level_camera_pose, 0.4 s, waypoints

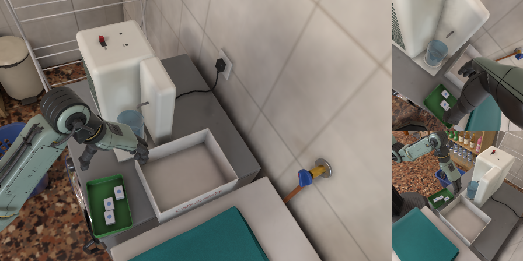R -135 732 360, -20 96 -19, 84 27 48, 115, tips 19 -10 146, 27 125 148, 5 129 147, -16 134 141. Camera 917, 11 84 53, 99 -13 0
R466683340480596481584527548115t500500500i500500500m500500500r500500500

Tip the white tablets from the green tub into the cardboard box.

R460700337511588453595505531115t500490498i500507497m500504499r500499500
